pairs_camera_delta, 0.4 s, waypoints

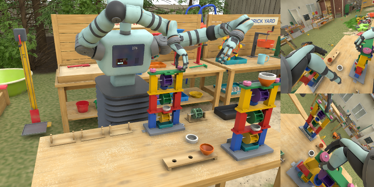R 198 -128 1053, 0 93 37, 43 33 -84, 40, tips 10 12 104, 18 64 105, 3 65 105. L 371 -165 1009, -50 77 41, 21 -36 91, 81, tips 13 10 103, 18 -89 104, 3 -90 105. Base. Camera 594, 1 -93 -37

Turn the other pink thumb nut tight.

R: position x=+0 y=-1 z=+1 rotation rx=+0.1 ry=-20.2 rz=-7.7 grip=-1 thumb thumb_x=+2 thumb_y=+1 thumb_z=+0 index index_x=+0 index_y=+1 index_z=+0 middle middle_x=+0 middle_y=+0 middle_z=+0 | L: position x=+0 y=+0 z=+0 | base forward=+0 left=+0 turn_left=+0.0
